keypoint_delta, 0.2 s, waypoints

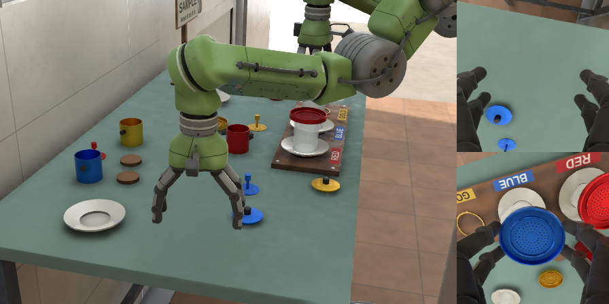R 209 407 1311, 0 100 0, -46 0 -89, 73, tips 18 -46 147, 18 43 146, -18 43 147, -18 -45 147. L -38 486 816, 0 100 0, -99 0 10, 116, tips 18 66 147, 18 -65 147, -18 -65 147, -18 66 147. Base. Camera 557, 1 42 91, 100 -2 0

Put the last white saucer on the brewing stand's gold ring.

R500500500493499487507500514t501503500i500491499m500490499r500513499 L500500501495499501504499497t500500500i500500500m500500500r500500500 B534567333
